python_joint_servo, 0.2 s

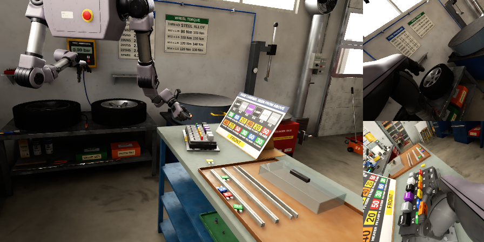R joints 15 -1 46 -46 -99 -145, 364 -438 109, 15 -86 -49, -97 -3 -24, 14, tips 15 26 108, 22 64 110, 5 46 62, -12 43 55, -28 40 50. L joints -25 5 135 0 -45 -2, 408 288 310, 47 8 -88, -88 10 -46, 96, tips 15 12 123, 26 -105 124, 5 -106 125, -16 -106 122, -40 -102 103. Torso joints 714. Base. Camera -1004 -588 508, 94 14 -29, 17 -98 5
right.servo_j([0.267, -0.011, 0.811, -0.798, -1.731, -2.524])
right.gripper.move(0.014)
right.move_thumb(0.015, 0.026, 0.108)
right.move_index(0.022, 0.064, 0.110)
right.move_middle(0.005, 0.046, 0.062)
right.move_ring(-0.012, 0.043, 0.055)
right.move_little(-0.028, 0.040, 0.050)
left.servo_j([-0.436, 0.085, 2.357, -0.005, -0.786, -0.041])
left.gripper.move(0.096)
left.move_thumb(0.015, 0.012, 0.123)
left.move_index(0.026, -0.105, 0.124)
left.move_middle(0.005, -0.106, 0.125)
left.move_ring(-0.016, -0.106, 0.122)
left.move_little(-0.040, -0.102, 0.103)
torso.move(0.714)
base.move(0.000, 0.000, 0.000)

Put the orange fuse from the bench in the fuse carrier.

right.servo_j([0.280, -0.020, 0.698, -0.903, -1.694, -2.518])
right.gripper.move(0.000)
right.move_thumb(0.017, 0.034, 0.105)
right.move_index(0.021, 0.055, 0.106)
left.servo_j([-0.436, 0.086, 2.357, -0.004, -0.786, -0.040])
